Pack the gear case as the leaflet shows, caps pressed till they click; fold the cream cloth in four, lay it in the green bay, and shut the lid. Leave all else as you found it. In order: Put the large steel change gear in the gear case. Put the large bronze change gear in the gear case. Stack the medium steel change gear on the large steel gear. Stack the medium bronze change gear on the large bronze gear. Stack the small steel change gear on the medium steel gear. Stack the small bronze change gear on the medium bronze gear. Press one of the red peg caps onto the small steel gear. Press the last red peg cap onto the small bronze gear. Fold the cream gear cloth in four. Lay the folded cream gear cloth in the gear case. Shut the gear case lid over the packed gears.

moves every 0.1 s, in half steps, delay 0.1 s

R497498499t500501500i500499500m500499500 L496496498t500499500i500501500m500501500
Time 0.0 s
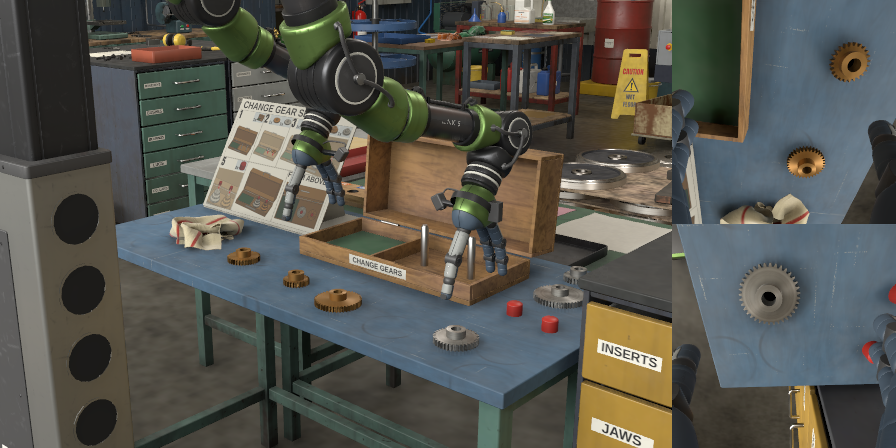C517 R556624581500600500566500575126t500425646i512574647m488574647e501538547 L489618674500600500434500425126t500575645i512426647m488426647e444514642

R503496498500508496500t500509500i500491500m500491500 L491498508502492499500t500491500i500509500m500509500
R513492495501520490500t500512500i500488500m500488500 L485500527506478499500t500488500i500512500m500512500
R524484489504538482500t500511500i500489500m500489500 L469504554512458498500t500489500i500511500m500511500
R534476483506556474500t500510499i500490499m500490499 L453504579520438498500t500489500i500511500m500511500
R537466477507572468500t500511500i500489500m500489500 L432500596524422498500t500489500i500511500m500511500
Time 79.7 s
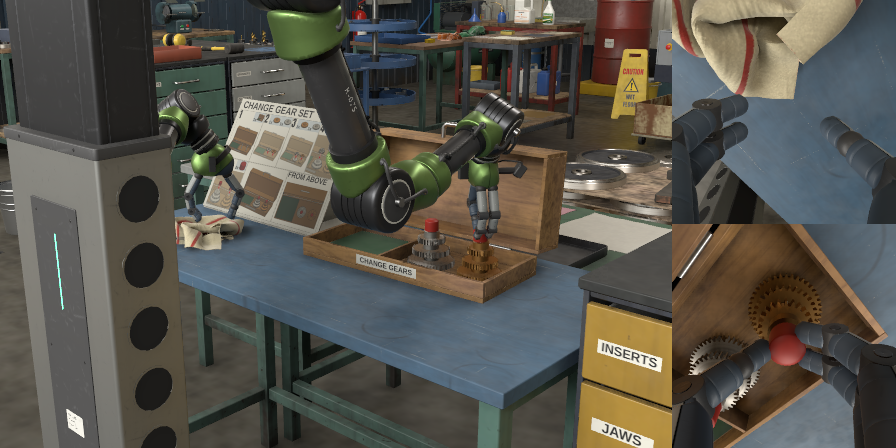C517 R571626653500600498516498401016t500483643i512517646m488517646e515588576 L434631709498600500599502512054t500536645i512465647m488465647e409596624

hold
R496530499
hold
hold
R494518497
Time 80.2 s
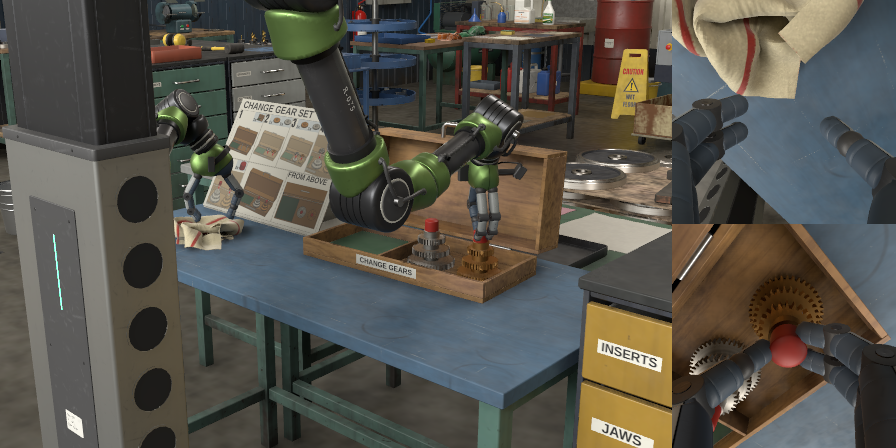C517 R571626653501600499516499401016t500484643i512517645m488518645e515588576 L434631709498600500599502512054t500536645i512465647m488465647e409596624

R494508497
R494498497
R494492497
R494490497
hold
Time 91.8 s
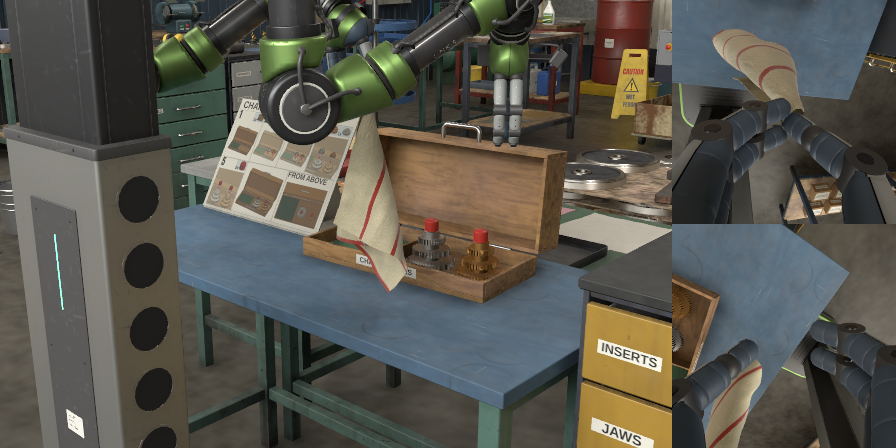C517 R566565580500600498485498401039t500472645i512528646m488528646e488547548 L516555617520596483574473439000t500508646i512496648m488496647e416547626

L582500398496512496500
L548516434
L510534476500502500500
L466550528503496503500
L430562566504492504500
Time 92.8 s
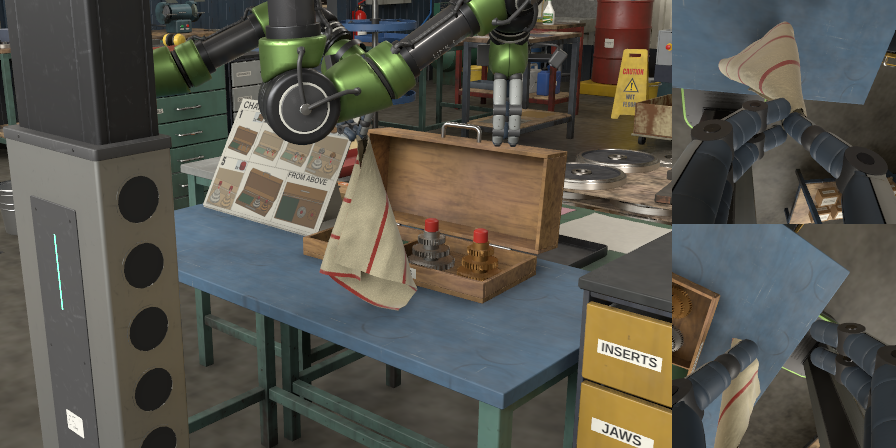C517 R566565580500600498485498401039t500472645i512528646m488528646e488547548 L507574624517597486577478440000t500508646i512496648m488496647e403547623

L408602592507490510500
L411608589507490510500
L413612588507490510500
L414614587507488510500
L414614587508488511500
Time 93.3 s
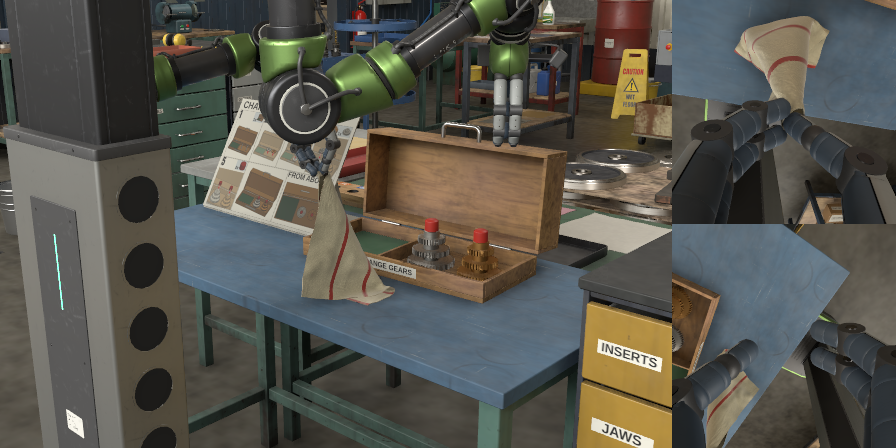C517 R566565580500600498485498401039t500472645i512528646m488528646e488547548 L490595642512599491582485445000t500508646i512496648m488496647e393546616

L415616585508488511500
L415616585508490511500
L415616585507490510500
L414616587507490510500
L414616587507490510500
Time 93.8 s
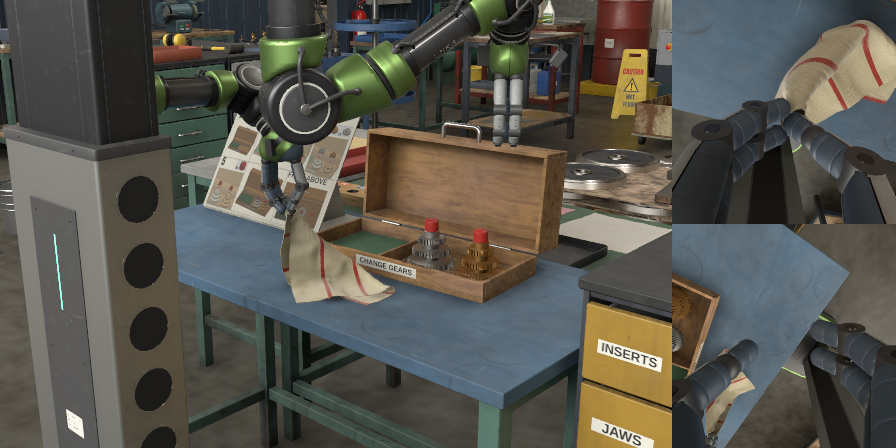C517 R566565580500600498485498401039t500472645i512528646m488528646e488547548 L472620661505600496587494451000t500508646i512496648m488496647e395545611

L414614587507490510500
L417610584508490509500
L420602581507490507500
L430586571504490504500
L441568557503492503500
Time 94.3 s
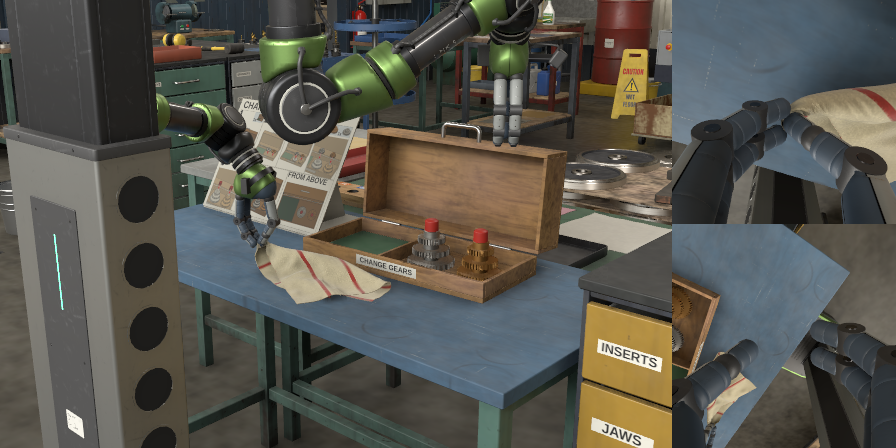C517 R566565580500600498485498401039t500472645i512528646m488528646e488547548 L458638676501600499590499456000t500508646i512496648m488496647e404547615

L460542536
hold
L489508506501498501500
L496500501
hold
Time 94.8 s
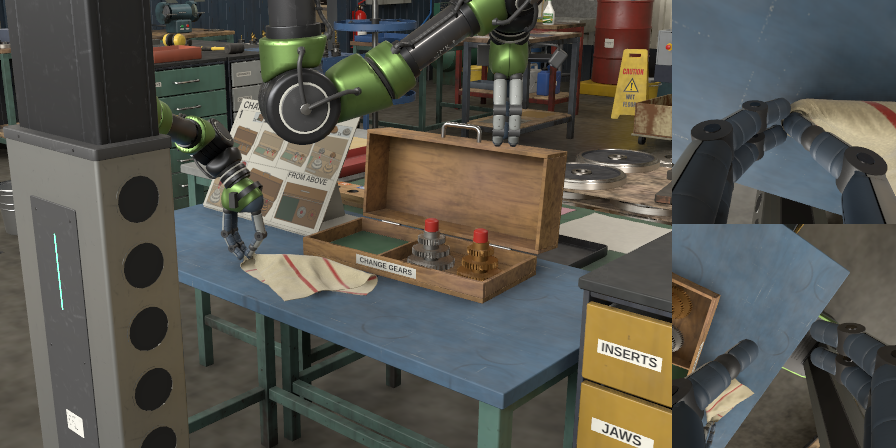C517 R566565580500600498485498401039t500472645i512528646m488528646e488547548 L453644680500600500591500459000t500508646i512496648m488496647e406547618

hold
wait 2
R484516510500498500500t500504500i500496500m500496500
R470538524500494500500
R446572545500488500500i500496500m500496500
R426596561500484500500t500504500i500496500m500496500
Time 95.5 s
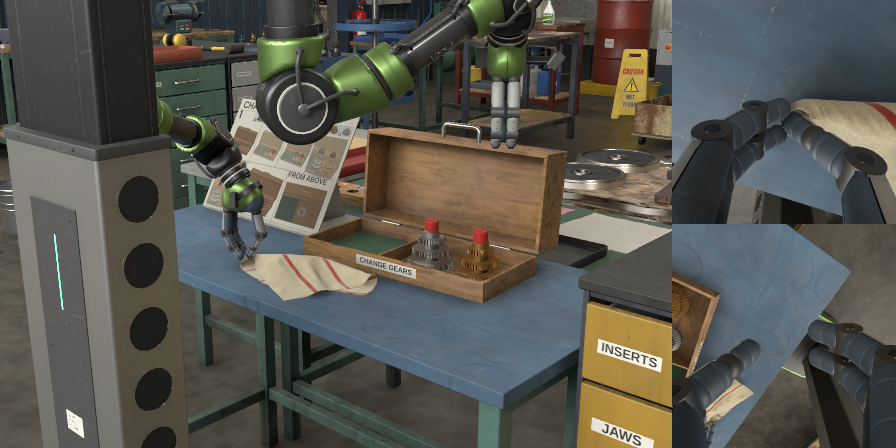C517 R564568582499600498487498401033t500475645i512525646m488525646e484547547 L453644680500600500591500459000t500508646i512496648m488496647e406547618

R408616575501480499500t500501500i500499500m500499500
R400626581501478499500t500505499i500496499m500496499
R398632582501478499500t500500501i500499500m500499500
R397632583501478499500t500504499i500497499m500497499
R396632582503478500500t500500501i500500501m500500501
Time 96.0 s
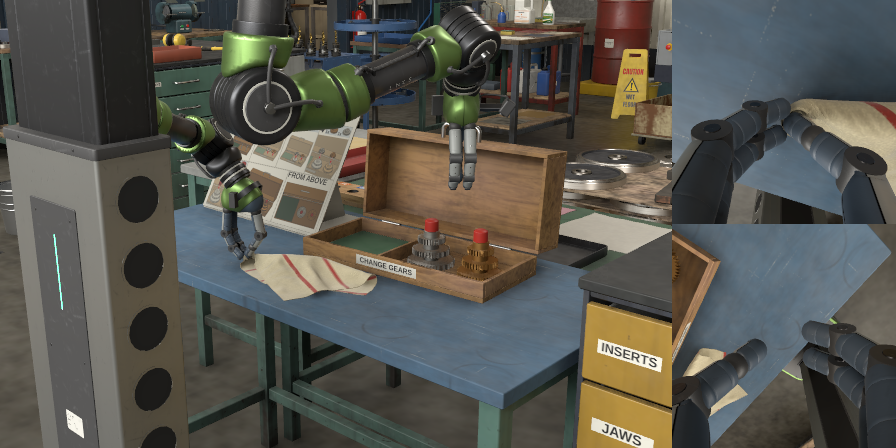C517 R547590597500600497500497400026t500478645i512521646m488521646e472545538 L453644680500600500591500459000t500508646i512496648m488496647e406547618

R390628582501476501500t500505499i500497500m500497500
R380618580501476501500t500500501i500501500m500500501
R369608577503474500500t500498500i500500501
R355590572503474500500t500497501i500501501
R342576567503472500500m500501500
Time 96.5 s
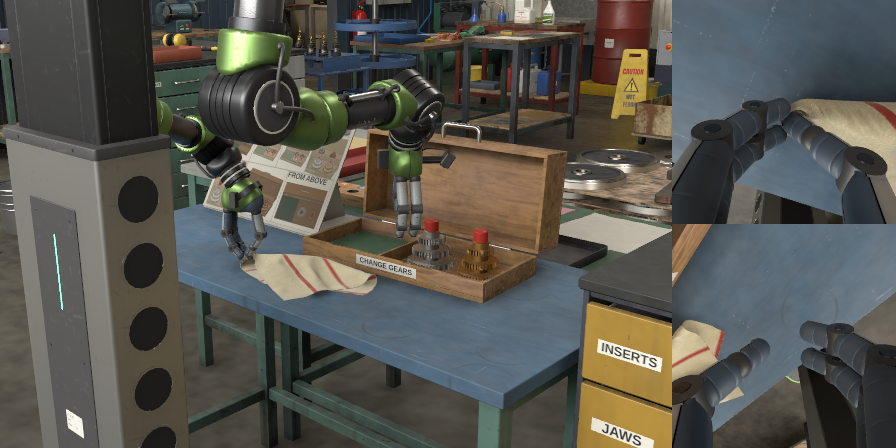C517 R525614613500600497516497401024t500479645i512521646m488520647e475545530 L453644680500600500591500459000t500508646i512496648m488496647e406547619

R334564564503472500500
R329556560501472501500
R331552558501472501500
R338548557503474503500
R361540549503478503500
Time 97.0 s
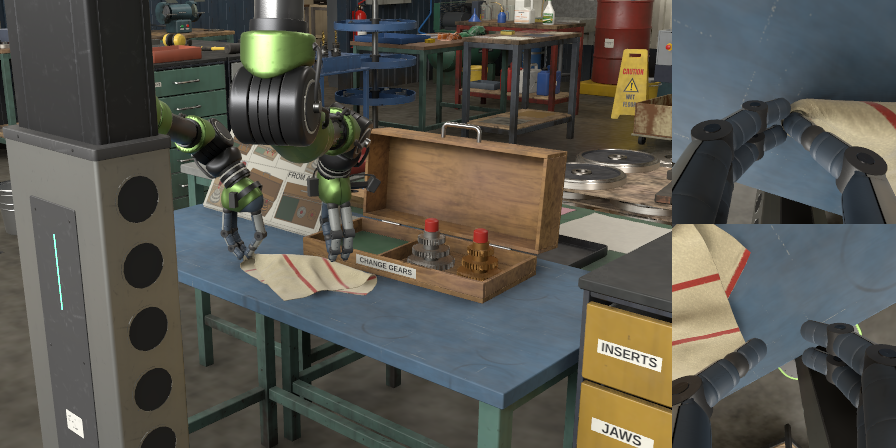C517 R494626625502600497534497406026t500478646i512521647m488521647e486545529 L453644680500600500591500459000t500508646i512496648m488496647e406547618

R392530538503482503500
R430518523
hold
hold
hold
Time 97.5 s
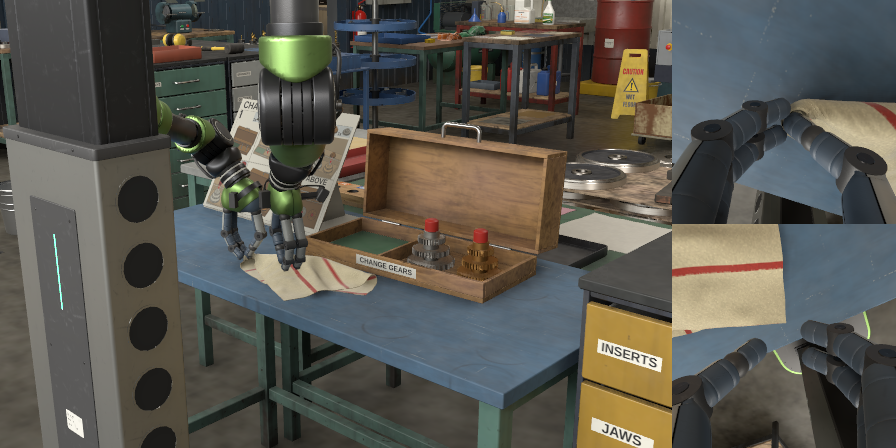C517 R477632631501600498543498410026t500478646i512521647m488521647e489546535 L453644681500600500591500459000t500508646i512496648m488496647e406547619

hold
hold
hold
R500520500
R499542501500502500500
R499564501500504500500
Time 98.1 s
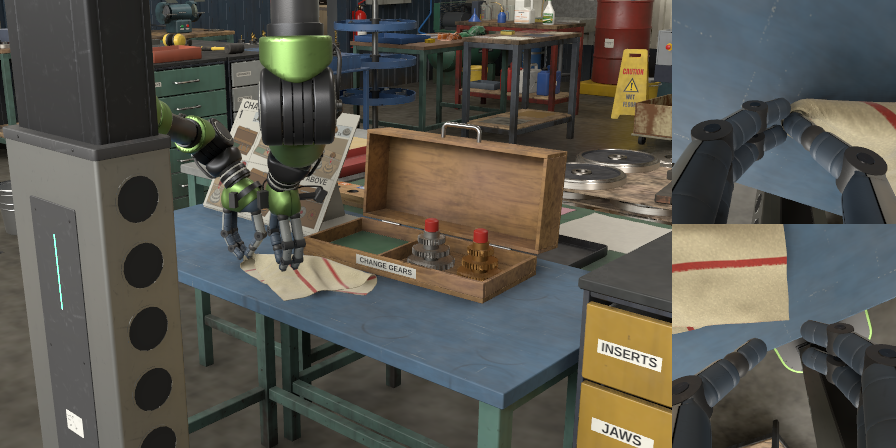C517 R477633631501600498543498410026t500478646i512521647m488521647e489546536 L453644680500600500591500459000t500508646i512496648m488496647e406547619

R497574500
R499574499500504500500
R500568500500504500500
R499548499
hold
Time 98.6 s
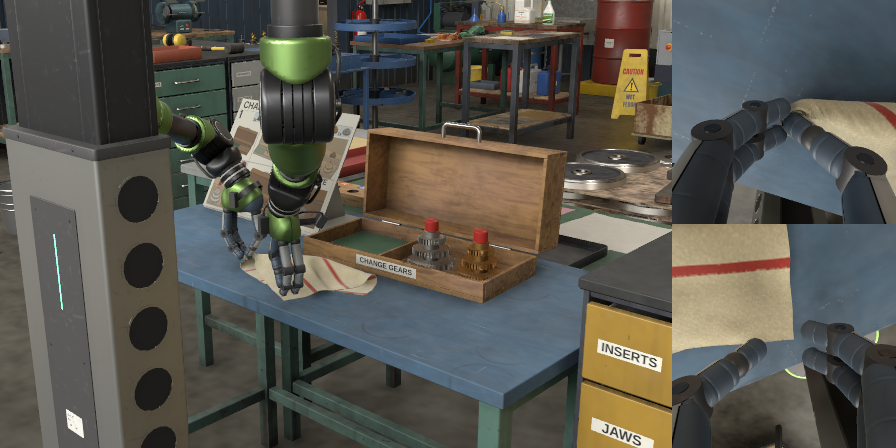C517 R477646632501600498540498409026t500478646i512521647m488521647e488547543 L453644681500600500591500459000t500508646i512496648m488496647e406547618

hold
hold
Rt500498501
hold
Rt500503501i500495500m500496500
Rt500504501i500494500m500495500
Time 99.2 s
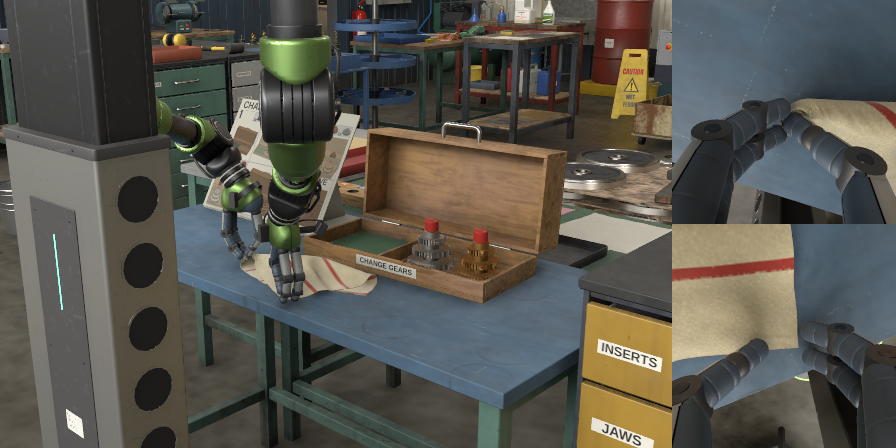C517 R477648632501600499540499408024t500479645i512521647m488521647e488547543 L453644680500600500591500459000t500508646i512496648m488496647e406547619

Rt500504500m500495500
Rt500505500i500494500m500495500
Rt500505500i500494500m500495500
Rt500505500i500494500m500495500
Rt500505500i500494500m500495500
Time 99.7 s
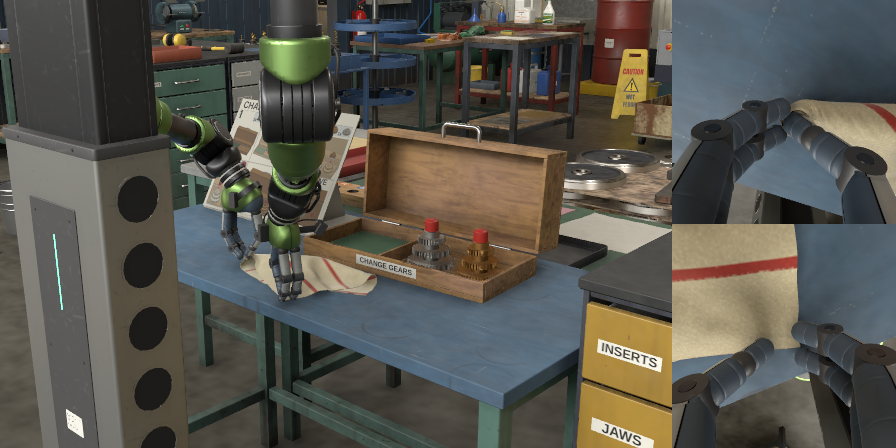C517 R476648632500600499540499408011t500485645i512512647m488514647e488547543 L453644681500600500591500459000t500508646i512496648m488496647e406547619

Rt500505500i500494500m500495500
R500506494t500504500i500494500m500495500
Rt500504501i500494500m500495500
Rt500504501i500494500m500495500
Rt500504500i500495500m500495500
